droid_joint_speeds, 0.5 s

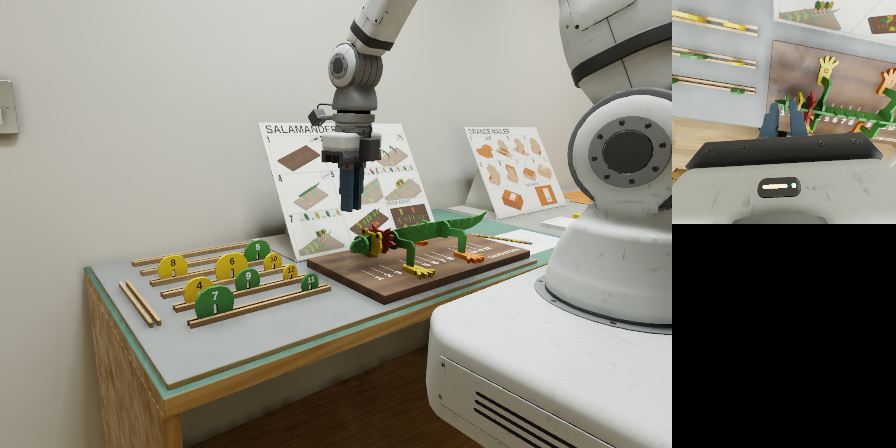R joints -4 18 124 0 38 -9, 474 29 144, 0 0 -100, 23 -97 0, 15. Torso joints 546. Base. Camera -97 521 293, 76 -61 -24, -62 -78 2

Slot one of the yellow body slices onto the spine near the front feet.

[-0.32, 0.09, -0.13, 0.00, 0.04, -0.36, 0.87, 0.000, 0.000, 0.000, 0.000]
